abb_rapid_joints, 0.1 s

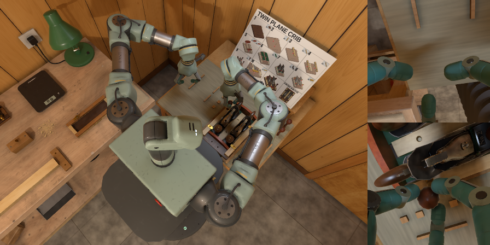R joints 88 -7 -104 69 -124 109 93, 498 57 117, -3 -23 -97, -61 78 -17, 24, tips 0 -21 145, 20 0 145, -6 18 144. L joints 97 57 -107 118 -120 94 -37, 427 287 150, 0 0 -100, 34 -94 0, 40, tips 0 28 133, 24 -14 132, -24 -14 133. Torso joints 429. Base. Camera -53 -159 1153, 28 27 -92, 70 -72 0
T_ROB_R: MoveAbsJ [88.5,-6.6,-103.7,68.5,-123.8,109.2,92.8], vmax, fine, tool0;
T_ROB_R: g_MoveTo 24.2;
T_ROB_R: Set_thumb [0.0,-20.7,144.9];
T_ROB_R: Set_index [20.4,0.4,145.0];
T_ROB_R: Set_middle [-6.5,18.1,143.5];
T_ROB_L: MoveAbsJ [97.0,57.0,-107.0,118.0,-120.1,93.7,-37.3], vmax, fine, tool0;
T_ROB_L: g_MoveTo 40.0;
T_ROB_L: Set_thumb [0.0,27.7,132.9];
T_ROB_L: Set_index [24.4,-13.9,132.4];
T_ROB_L: Set_middle [-24.4,-14.3,132.6];
Set_torso [429.1];
Set_base [0.0,0.0,0.0];

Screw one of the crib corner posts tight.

T_ROB_R: MoveAbsJ [93.6,-5.6,-103.5,72.6,-121.6,110.3,85.5], vmax, fine, tool0;
T_ROB_R: g_MoveTo 20.6;
T_ROB_R: Set_thumb [0.0,-19.1,144.2];
T_ROB_R: Set_index [17.4,-0.6,144.0];
T_ROB_R: Set_middle [-6.1,16.9,143.1];
T_ROB_L: g_MoveTo 39.9;
T_ROB_L: Set_thumb [0.0,27.6,132.9];
T_ROB_L: Set_index [23.9,-13.5,132.3];
T_ROB_L: Set_middle [-23.8,-13.8,132.5];
